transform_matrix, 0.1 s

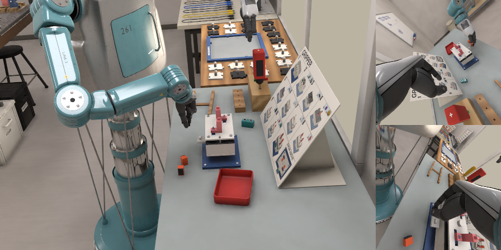R 336 -64 914, -1 0 -100, -19 98 0, 2, tips 15 34 124, 16 59 126, 7 44 70. L 411 248 1103, 0 0 -100, -57 82 0, 9, tips 15 -30 124, 15 -64 125, 6 -43 74. Base. Camera 999 -1039 1599, -48 71 -51, 85 52 -9
right matrix: -0.983 -0.186 -0.008 0.336 -0.186 0.983 -0.001 -0.064 0.008 0.000 -1.000 0.914; gripper: 0.002; thumb: 0.015 0.034 0.124; index: 0.016 0.059 0.126; middle: 0.007 0.044 0.070
left matrix: -0.819 -0.574 -0.003 0.411 -0.574 0.819 0.003 0.248 0.001 0.004 -1.000 1.103; gripper: 0.009; thumb: 0.015 -0.030 0.124; index: 0.015 -0.064 0.125; middle: 0.006 -0.043 0.074
base: 0.000 0.000 0.000

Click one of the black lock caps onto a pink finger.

right matrix: -0.975 -0.220 -0.008 0.380 -0.220 0.975 -0.002 -0.074 0.008 0.000 -1.000 0.936; gripper: 0.000; thumb: 0.015 0.037 0.124; index: 0.016 0.056 0.125
left matrix: -0.819 -0.574 -0.004 0.411 -0.574 0.819 0.004 0.248 0.001 0.005 -1.000 1.103
